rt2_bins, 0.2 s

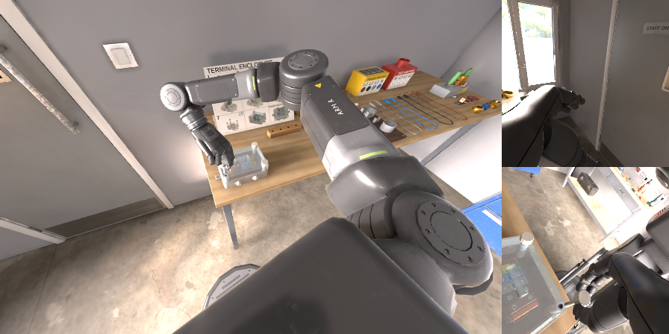R 405 -153 141, -4 0 -100, -95 -32 4, 17, tips 15 31 124, 24 62 125, 6 63 125, -10 42 56, -22 42 51. L 294 446 448, 74 -9 -66, -40 -86 -33, 96, tips 15 12 123, 21 -106 124, 4 -106 125, -13 -107 122, -28 -104 102. Base. Head -32 50. Camera 59 -39 554, 53 -34 -78, -54 -84 1

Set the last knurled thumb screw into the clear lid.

0 129 127 122 130 131 128 249 128 128 128 128 128 128 128 128 128 128 128 128 128 128 128 128 128 128 128 128 128 0 128 128 128 128 128 128 128 128 128 128 128 128 128 128 128 128 128 128 128 128
